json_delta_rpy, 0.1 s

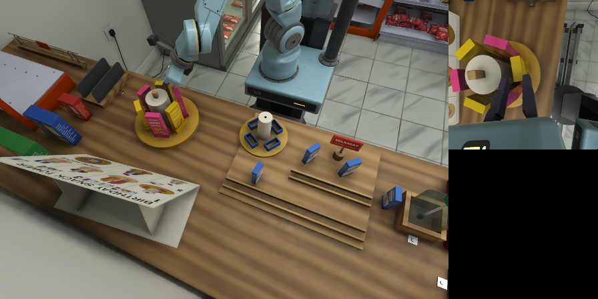R 423 -275 1004, 18 -60 -78, -96 -29 0, 23. Base. Camera 888 171 1604, -42 -25 -87, -40 91 -7

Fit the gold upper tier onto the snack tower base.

{"arm": {"position": {"x": -0.9, "y": 16.6, "z": 1.5}, "rotation": {"roll": 0.3, "pitch": 0.2, "yaw": 1.2}, "grip": 0.84}}
